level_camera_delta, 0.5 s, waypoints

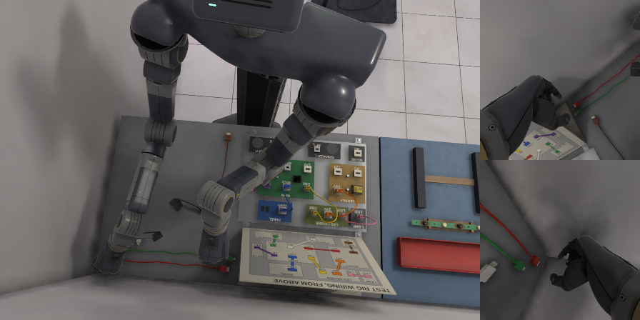R -424 1121 -50, -62 78 7, -10 1 -100, 23, tips 15 21 124, 15 73 125, 6 44 74, -10 40 66, -22 39 59. L -73 980 -12, 6 100 -1, 18 0 98, 23, tips 15 -20 125, 15 -73 125, 7 -43 74, -10 -40 66, -21 -39 59. Base. Camera 1206, 1 97 24, 100 -1 0

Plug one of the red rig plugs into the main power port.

R497544495499500503501t500500500i500500500m500500499r500500499l501500499 L500500500499500500499t500499499i500500500m499500500r500500499l501500500 B501500500
